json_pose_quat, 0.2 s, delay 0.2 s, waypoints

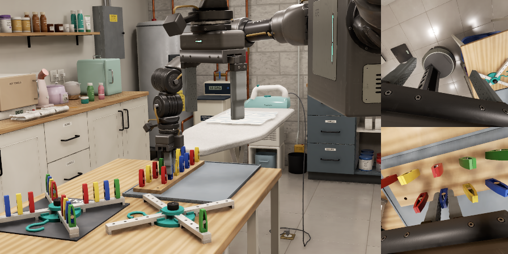R 509 -454 52, 0 0 -100, -35 -94 0, 15. L 383 311 355, 0 0 -100, 60 -80 0, 110. Base. Camera 400 1124 469, 2 -98 -17, -100 -2 -3
{"right": {"position": [0.509, -0.454, 0.052], "rotation": [0.002, -0.984, 0.178, -0.002], "gripper": 0.015}, "left": {"position": [0.383, 0.311, 0.355], "rotation": [0.001, 0.949, 0.315, -0.001], "gripper": 0.110}, "base": [0.000, 0.000, 0.000]}

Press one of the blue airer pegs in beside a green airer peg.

{"right": {"position": [0.509, -0.434, 0.112], "rotation": [0.002, -0.983, 0.182, -0.003], "gripper": 0.000}, "left": {"position": [0.383, 0.312, 0.355], "rotation": [0.000, 0.951, 0.310, 0.001]}}
